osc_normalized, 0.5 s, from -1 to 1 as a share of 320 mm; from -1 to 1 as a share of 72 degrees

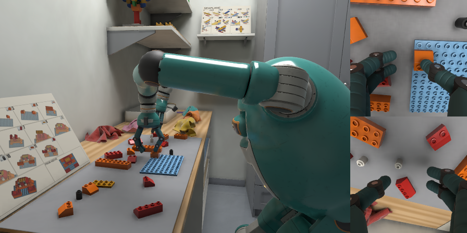R 525 -274 86, 25 2 -97, -34 94 -7, 53, tips 0 -36 145, 12 35 147, -12 35 147. L 498 -60 50, -2 0 -100, -100 2 2, 35, tips 0 26 144, 12 -26 146, -12 -26 147. Base. Camera 259 883 338, 14 -98 -16, -99 -14 1

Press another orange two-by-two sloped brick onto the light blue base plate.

[0.000, 0.000, 0.000, 0.000, 0.000, 0.000, 0.16, 0.000, 0.000, 0.000, 0.000, 0.000, 0.000, 0.000, 0.000, 0.000, 0.001, 0.000, 0.066, 0.000, 0.000, 0.000, 0.43, 0.000, 0.000, -0.003, 0.000, 0.000, 0.000, 0.000, 0.000, 0.000, 0.000, 0.000, 0.000]
